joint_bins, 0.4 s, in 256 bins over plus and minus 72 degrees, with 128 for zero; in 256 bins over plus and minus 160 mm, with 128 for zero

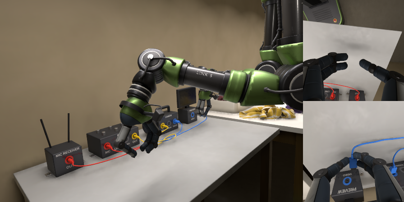R joints 21 -6 101 -35 -91 -87, 402 -397 76, 12 4 -99, 39 92 9, 11, tips 0 -17 143, 12 7 146, -12 14 145. L joints 8 -12 118 -35 -86 -122, 401 331 152, 0 0 -100, 34 94 0, 24, tips 0 21 130, 12 -20 130, -12 -20 131. Torso joints 747. Base. Camera 128 771 385, 45 -87 -18, -89 -45 -7

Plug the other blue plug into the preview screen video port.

132 137 115 128 137 124 0 128 128 128 128 128 128 128 128 128 128 128 128 128 128 128 49 128 128 128 128 128 128 128 128 128 128 128 128 128
